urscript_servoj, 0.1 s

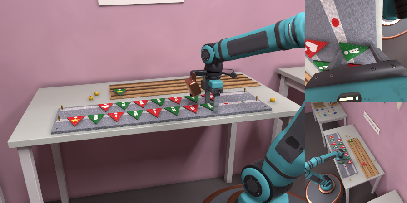R joints -8 -27 136 0 71 -70, 364 41 26, -1 0 -100, -98 22 1, 82. Camera -554 694 499, 86 -36 -38, -39 -92 -3
servoj([-0.1343, -0.4632, 2.3783, 0.0022, 1.2310, -1.2141])
rq_move(65)

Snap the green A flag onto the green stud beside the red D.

servoj([-0.1348, -0.4635, 2.3782, 0.0024, 1.2319, -1.2137])
rq_move(40)
